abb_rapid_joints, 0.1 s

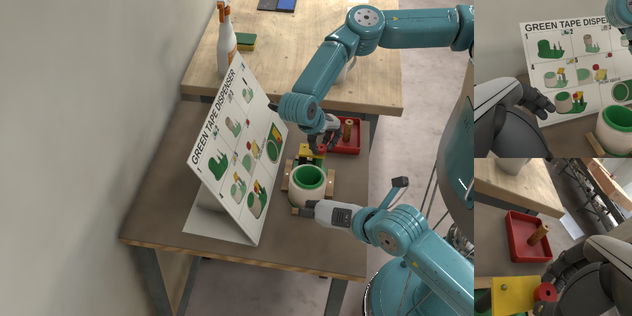R joints 100 5 -105 64 115 -112 -155, 458 -94 110, 0 0 -100, -83 -56 0, 21, tips 16 30 124, 24 66 125, 6 65 124. L joints 61 64 -52 119 81 -50 50, 474 163 178, -12 -60 -79, -98 20 0, 84, tips 15 3 124, 21 -96 125, 4 -96 125. Torso joints 312. Base. Camera 653 776 989, 2 -69 -72, -100 0 -3
T_ROB_R: MoveAbsJ [100.1,4.8,-105.4,64.1,114.5,-111.8,-155.0], vmax, fine, tool0;
T_ROB_R: g_MoveTo 20.6;
T_ROB_R: Set_thumb [16.0,29.7,124.1];
T_ROB_R: Set_index [24.3,65.7,125.1];
T_ROB_R: Set_middle [5.9,65.0,124.5];
T_ROB_L: MoveAbsJ [60.5,64.0,-52.0,119.2,80.8,-50.1,49.7], vmax, fine, tool0;
T_ROB_L: g_MoveTo 84.2;
T_ROB_L: Set_thumb [14.9,2.9,124.4];
T_ROB_L: Set_index [21.3,-96.2,125.4];
T_ROB_L: Set_middle [4.0,-96.3,125.3];
Set_torso [311.7];
Set_base [0.0,0.0,0.0];

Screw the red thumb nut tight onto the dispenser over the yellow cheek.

T_ROB_R: MoveAbsJ [99.7,4.8,-105.5,64.1,114.2,-111.5,-155.0], vmax, fine, tool0;
T_ROB_R: g_MoveTo 5.7;
T_ROB_R: Set_thumb [16.5,47.7,118.1];
T_ROB_R: Set_index [22.7,56.1,122.2];
T_ROB_R: Set_middle [5.7,56.6,121.0];
T_ROB_L: g_MoveTo 84.7;
T_ROB_L: Set_thumb [15.0,3.7,124.3];
T_ROB_L: Set_index [21.3,-96.1,125.4];
T_ROB_L: Set_middle [4.0,-96.2,125.3];
